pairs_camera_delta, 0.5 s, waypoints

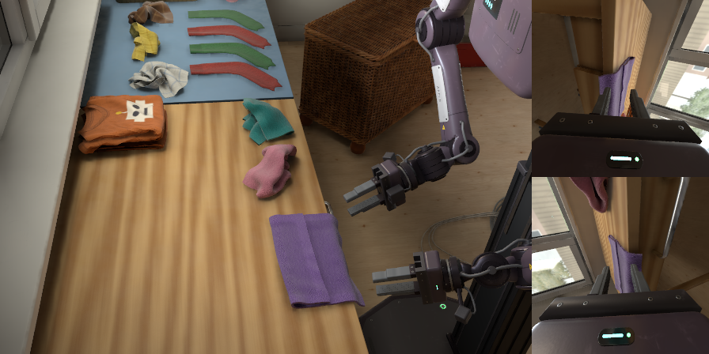R 197 62 1354, -90 44 -6, 30 70 65, 37. L 228 213 1178, -95 17 26, -30 -70 -65, 34. Base. Camera 1717, 3 -76 -65

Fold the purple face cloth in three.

R: position x=+2 y=+29 z=+25 rotation rx=-0.4 ry=-1.9 rz=+2.0 | L: position x=+3 y=+29 z=+24 rotation rx=-0.2 ry=-2.4 rz=+1.9 grip=+3 | base forward=+0 left=+0 turn_left=+0.0
